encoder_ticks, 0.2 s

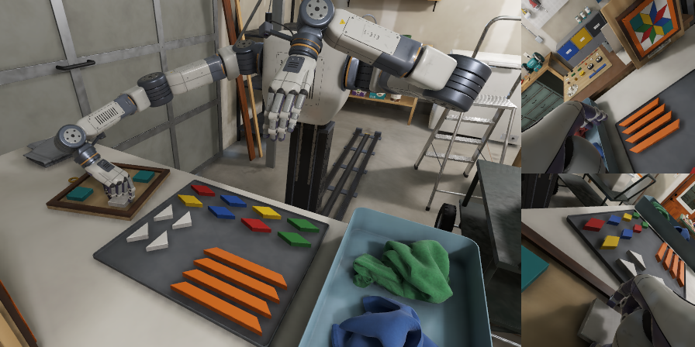R joints 69 43 -77 39 116 -92 -114, 585 -385 29, 0 0 -100, -28 96 0, 33, tips 15 13 124, 15 77 125, 6 45 62, -10 42 56, -22 42 51. L joints 101 38 -73 112 72 -98 70, 525 113 359, 0 0 -100, -100 0 0, 96, tips 15 12 123, 21 -106 124, 4 -106 125, -13 -107 122, -28 -104 102. Torso joints 686. Base. Camera 1102 347 608, -77 -37 -52, -45 89 3
2833,2532,1177,2496,3362,1006,756,33,15,13,124,15,77,125,6,45,62,-10,42,56,-22,42,51,3203,2482,1218,3326,2865,934,2844,96,15,12,123,21,-106,124,4,-106,125,-13,-107,122,-28,-104,102,686,0,0,2048

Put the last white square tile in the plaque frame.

2833,2533,1178,2497,3363,1006,756,37,15,10,124,15,81,125,6,44,63,-10,41,56,-22,42,51,3203,2482,1218,3326,2865,934,2844,96,15,12,123,21,-106,124,4,-106,125,-13,-107,122,-28,-104,102,686,0,0,2048
